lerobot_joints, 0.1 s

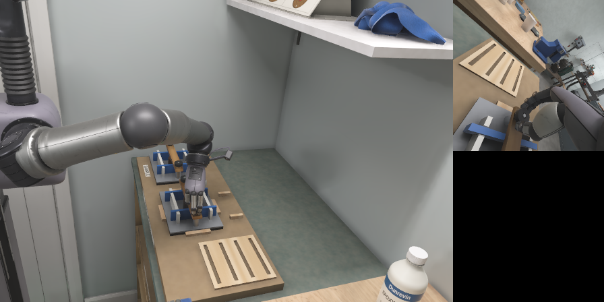R joints 119 27 50 97 107 99 -12, 458 -156 95, 0 1 -100, -37 -93 -1, 19, tips 9 22 104, 20 53 105, 7 54 105, -8 34 50. Torso joints 729. Base. Camera 236 -925 679, 31 84 -45, 95 -31 9
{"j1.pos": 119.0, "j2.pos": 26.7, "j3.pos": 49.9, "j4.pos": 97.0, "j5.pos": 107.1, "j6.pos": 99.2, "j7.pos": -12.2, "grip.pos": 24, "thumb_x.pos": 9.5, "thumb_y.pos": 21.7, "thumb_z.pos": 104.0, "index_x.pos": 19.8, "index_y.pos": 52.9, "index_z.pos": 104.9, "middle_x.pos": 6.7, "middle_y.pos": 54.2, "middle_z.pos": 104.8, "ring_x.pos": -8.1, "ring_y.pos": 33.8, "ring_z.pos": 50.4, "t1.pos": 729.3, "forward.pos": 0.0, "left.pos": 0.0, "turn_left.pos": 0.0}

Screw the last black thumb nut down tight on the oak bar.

{"j1.pos": 116.6, "j2.pos": 24.4, "j3.pos": 48.4, "j4.pos": 86.1, "j5.pos": 120.5, "j6.pos": 101.8, "j7.pos": 2.6, "grip.pos": 5, "thumb_x.pos": 16.7, "thumb_y.pos": 55.0, "thumb_z.pos": 89.0, "index_x.pos": 17.4, "index_y.pos": 36.7, "index_z.pos": 98.5, "middle_x.pos": 4.6, "middle_y.pos": 37.0, "middle_z.pos": 96.7, "ring_x.pos": -8.1, "ring_y.pos": 33.8, "ring_z.pos": 48.8, "t1.pos": 730.1, "forward.pos": 0.1, "left.pos": 0.0, "turn_left.pos": 0.0}
